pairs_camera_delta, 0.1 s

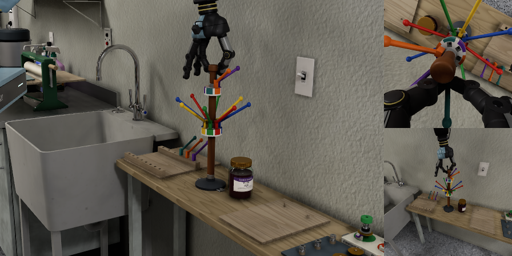R 78 -184 1632, 16 96 22, -83 1 56, 1, tips 0 -14 175, 30 98 175, 0 11 177, -30 95 176. Camera 612, 1 -97 -25

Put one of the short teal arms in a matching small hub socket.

position x=-1 y=+8 z=+0 rotation rx=+1.5 ry=-0.1 rz=-0.5 grip=-1 thumb thumb_x=+0 thumb_y=+24 thumb_z=-13 index index_x=+0 index_y=+0 index_z=+0 middle middle_x=+0 middle_y=-38 middle_z=-23 ring ring_x=+0 ring_y=+0 ring_z=+0
